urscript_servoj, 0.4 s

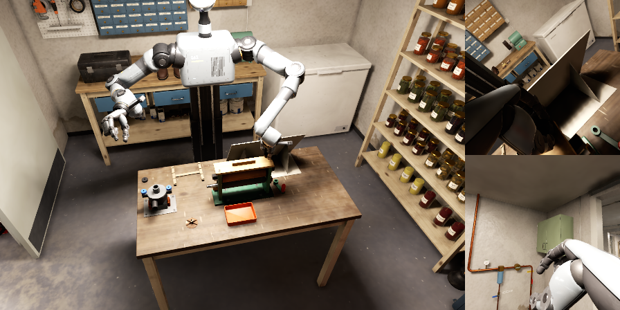R joints -11 60 5 122 -8 -40 104, 593 -419 557, 81 14 -57, 52 -63 59, 19, tips 16 22 123, 26 70 125, 6 44 75, -13 40 67. L joints 68 54 -87 90 107 -95 -141, 475 241 252, 0 0 -100, 99 -16 0, 24, tips 17 -27 123, 25 -66 124, 6 -69 124, -14 -43 56. Torso joints 918. Base. Camera 1579 -204 1288, -73 17 -66, 22 98 1
servoj([-0.1965, 1.0442, 0.0886, 2.1307, -0.1379, -0.7054, 1.8101]) # right
rq_move(205) # right
set_thumb([0.016, 0.022, 0.123]) # right
set_index([0.026, 0.070, 0.125]) # right
set_middle([0.006, 0.044, 0.075]) # right
set_ring([-0.013, 0.040, 0.067]) # right
servoj([1.1864, 0.9416, -1.5129, 1.5789, 1.8680, -1.6580, -2.4673]) # left
rq_move(191) # left
set_thumb([0.017, -0.027, 0.123]) # left
set_index([0.025, -0.066, 0.124]) # left
set_middle([0.006, -0.069, 0.124]) # left
set_ring([-0.014, -0.043, 0.056]) # left
set_torso([0.918])
set_base([0.000, 0.000, 0.0000])

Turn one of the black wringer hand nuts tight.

servoj([-0.1964, 1.0449, 0.0900, 2.1313, -0.1367, -0.7053, 1.8100]) # right
set_thumb([0.017, 0.022, 0.123]) # right
set_ring([-0.013, 0.040, 0.066]) # right
servoj([1.2432, 0.9088, -1.6230, 1.7384, 1.6086, -1.7210, -2.8164]) # left
rq_move(231) # left
set_thumb([0.014, -0.037, 0.121]) # left
set_index([0.025, -0.060, 0.123]) # left
set_middle([0.006, -0.064, 0.123]) # left
set_ring([-0.013, -0.043, 0.056]) # left
set_base([0.000, 0.000, -0.0003])
